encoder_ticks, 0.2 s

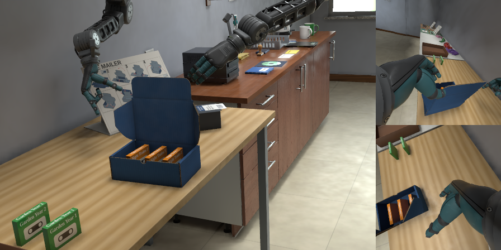R joints -38 12 2 122 23 -63 65, 284 -209 214, 0 71 -70, 56 -58 -59, 69, tips 15 -12 123, 15 101 125, 6 44 74, -10 40 66. L joints -24 54 -23 124 55 -19 35, 329 125 317, -8 -74 -66, -99 11 0, 36, tips 15 -21 124, 21 -72 125, 4 -72 125, -13 -73 122. Torso joints 669. Base. Camera 1767 547 644, -90 -29 -31, -28 96 -7
1614,2183,2071,3439,2311,1327,2785,69,15,-12,123,15,101,125,6,44,74,-10,40,66,1771,2657,1783,3463,2676,1827,2443,36,15,-21,124,21,-72,125,4,-72,125,-13,-73,122,669,0,0,2048

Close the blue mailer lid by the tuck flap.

1614,2183,2070,3439,2311,1327,2785,48,15,5,124,15,90,125,6,43,74,-10,40,66,1788,2598,1754,3435,2633,1817,2431,27,15,-26,124,21,-68,125,4,-67,125,-13,-68,122,669,0,0,2048
